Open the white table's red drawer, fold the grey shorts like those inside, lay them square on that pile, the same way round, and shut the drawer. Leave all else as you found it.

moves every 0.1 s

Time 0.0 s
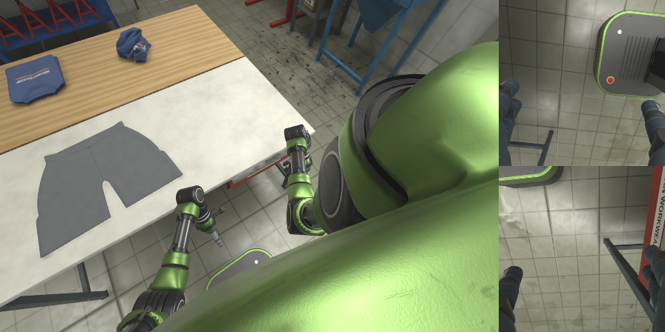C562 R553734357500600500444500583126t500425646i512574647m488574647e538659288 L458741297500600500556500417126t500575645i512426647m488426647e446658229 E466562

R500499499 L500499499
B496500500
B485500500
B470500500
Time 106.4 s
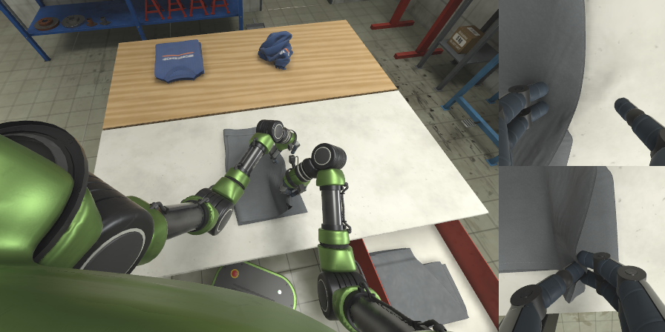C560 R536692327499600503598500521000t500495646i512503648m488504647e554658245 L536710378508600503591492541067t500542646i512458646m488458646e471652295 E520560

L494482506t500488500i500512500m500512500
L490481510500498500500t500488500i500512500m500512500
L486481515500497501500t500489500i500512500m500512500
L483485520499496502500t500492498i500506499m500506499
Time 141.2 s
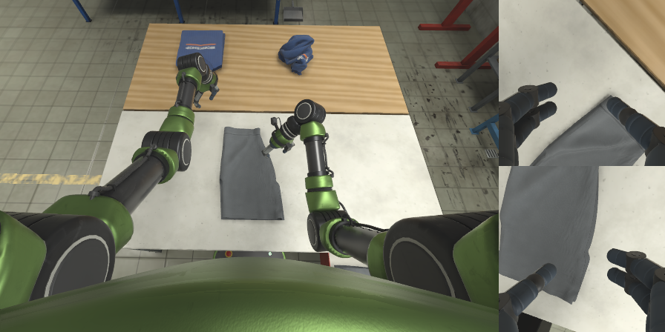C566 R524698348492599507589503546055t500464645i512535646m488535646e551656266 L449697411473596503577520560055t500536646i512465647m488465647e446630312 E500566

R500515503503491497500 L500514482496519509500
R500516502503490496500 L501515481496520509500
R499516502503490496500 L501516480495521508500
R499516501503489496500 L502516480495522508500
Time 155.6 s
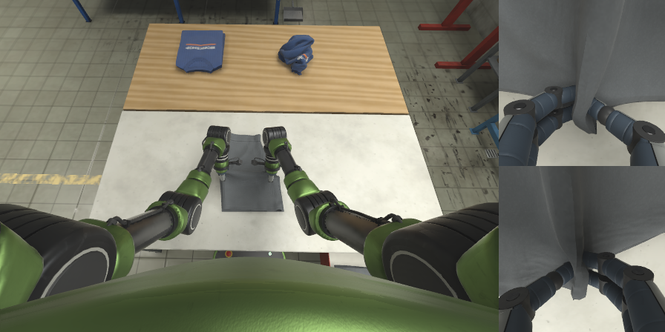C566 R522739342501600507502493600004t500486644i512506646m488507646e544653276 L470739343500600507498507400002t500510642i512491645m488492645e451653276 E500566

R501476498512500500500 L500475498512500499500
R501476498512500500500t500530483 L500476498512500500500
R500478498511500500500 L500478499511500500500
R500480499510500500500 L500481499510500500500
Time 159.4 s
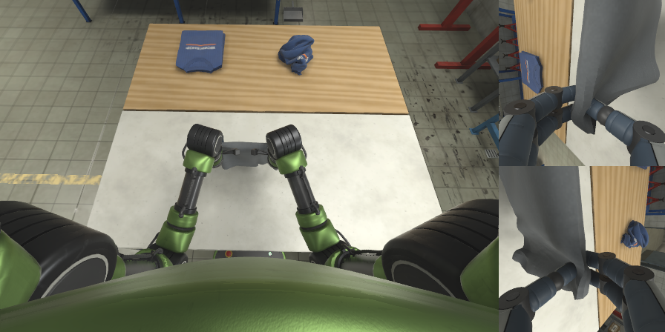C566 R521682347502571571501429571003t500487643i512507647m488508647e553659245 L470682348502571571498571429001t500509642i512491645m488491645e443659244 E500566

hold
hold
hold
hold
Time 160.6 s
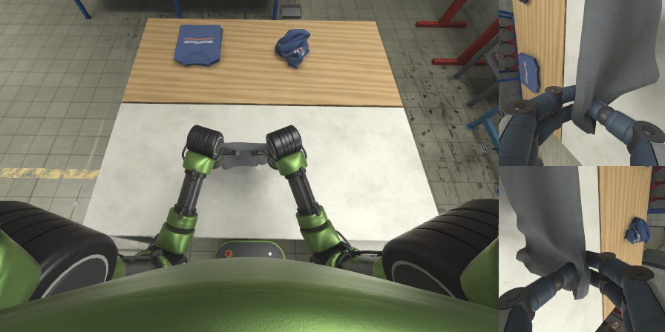C566 R521682346502571571501429571003t500487643i512507647m488508647e553659247 L470682347502570571498571430001t500509642i512491645m488491645e442659245 E500566

L501499499 B450482500
B446481500
B442479501
B438478501
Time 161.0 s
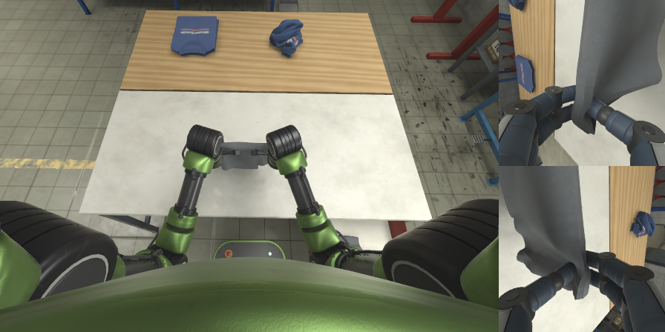C566 R521682347502571571501429571003t500487643i512507647m488508647e552659248 L470682348502570571498571430001t500509642i512491645m488491645e442659246 E500566

B435476500
B433476500
B432476500
B433476500
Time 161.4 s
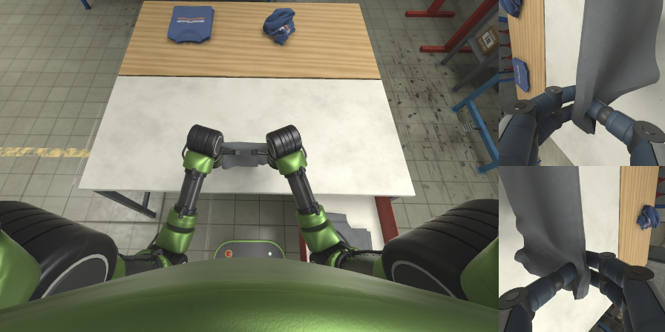C566 R521682347502571571501429571003t500487643i512507647m488508647e551659249 L470682348502570571498571430001t500509642i512491645m488491645e441659248 E500566

B434476500
B436477501
B439478500
B443479500
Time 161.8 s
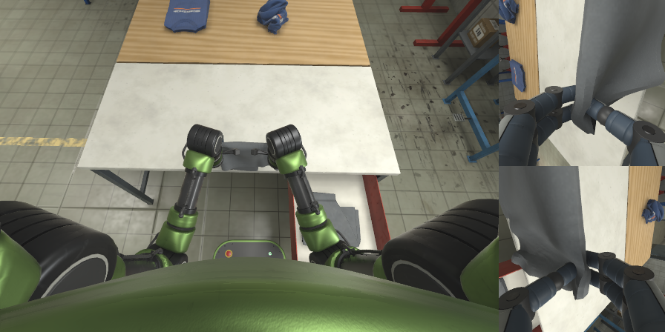C566 R521682348502571571501429571003t500487643i512507647m488508647e551659249 L470682349502570571498571430001t500509642i512491645m488491645e442659248 E500566

B447481500
B452483500
B458485500
B465487500
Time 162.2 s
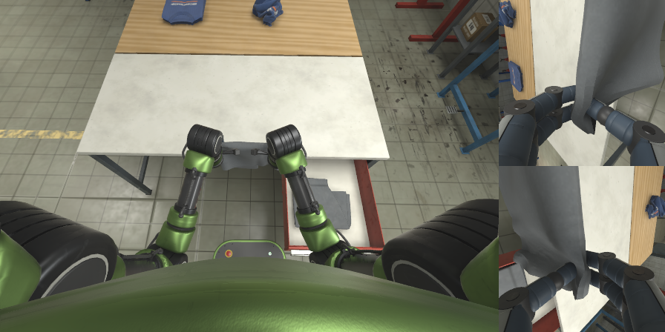C566 R521682348502570571501429570003t500487643i512507647m488508647e552659249 L470682349502570571498571430001t500509642i512491645m488491645e442659247 E500566

B472490500
B479493500
B487495500
hold
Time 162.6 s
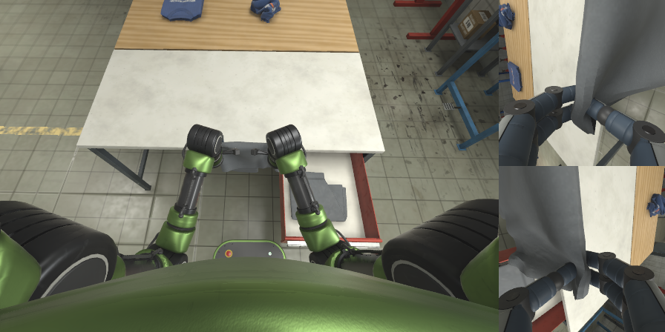C566 R521682348502570571501429570003t500487643i512507647m488508647e552659247 L470682349502570571498571430001t500509642i512491645m488491645e442659246 E500566

R499500501 B499495500
B499487501
B497476501
B495466500
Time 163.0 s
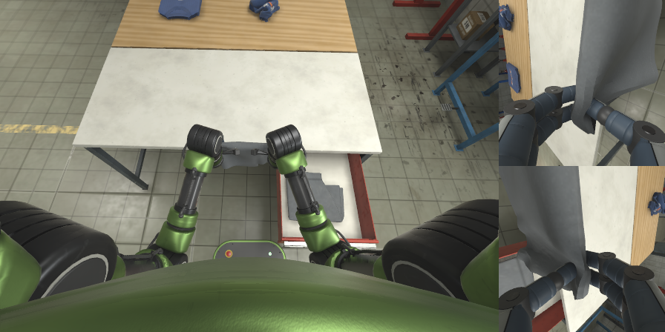C566 R523682347502571571501429571003t500487643i512507647m488508647e554659245 L471683348502570571499571430001t500509642i512491645m488491645e444659243 E500566

B493458500
B492451500
B492445500
B492440500
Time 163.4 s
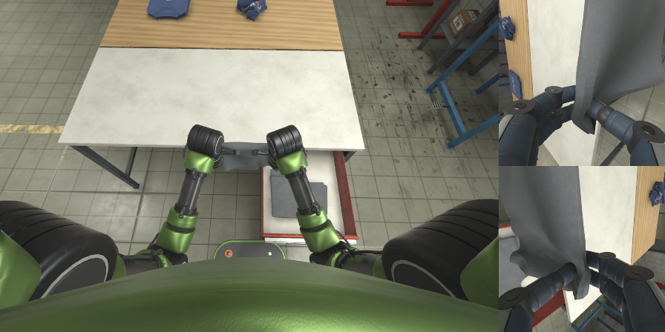C566 R521682348502571571501429570003t500487643i512507647m488508647e550659246 L470682349502570571498571430001t500509642i512491645m488491645e440659245 E500566

B491437500
B491435500
B491435500
B491436500
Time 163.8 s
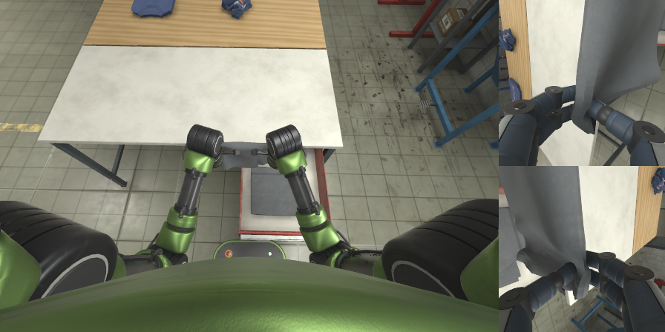C566 R521682347502571571501429571003t500487643i512507647m488508647e549659246 L470682348502570571498571430001t500509642i512491645m488491645e439659244 E500566

B491439500
B492444500
B493450501
B494456501
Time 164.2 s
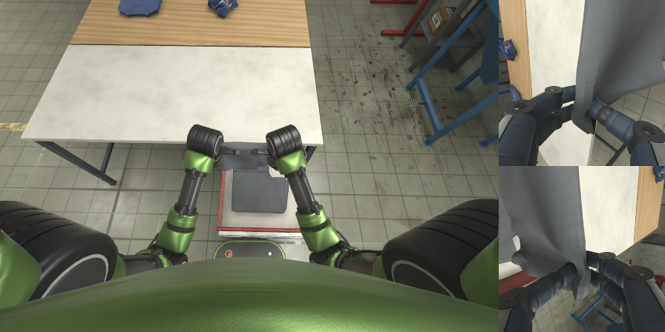C566 R521682348501571571502429571003t500487643i512507647m488508647e549659246 L469682349501570571498571430001t500509642i512491645m488491645e439659245 E500566

B495464500
B496473500
B497483500
hold
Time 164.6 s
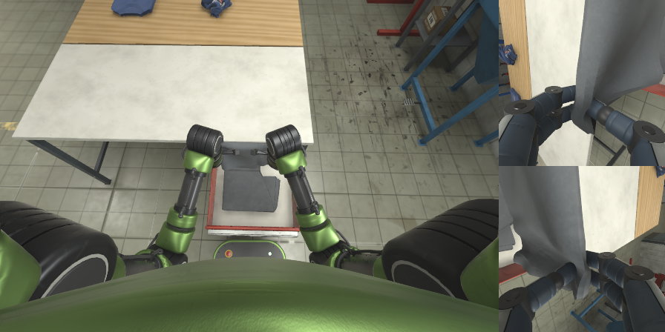C566 R520682347501571571502429571003t500487643i512507647m488508647e550659246 L469682348501570571498571430001t500509642i512491645m488491645e441659244 E500566

hold
hold
hold
hold
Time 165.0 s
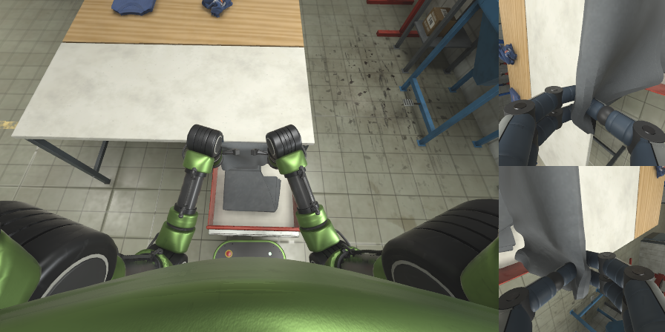C566 R522682347502571571501429571003t500487643i512507647m488508647e554659245 L470682348502570571499571430001t500509642i512491645m488491645e444659244 E500566

hold
hold
hold
hold
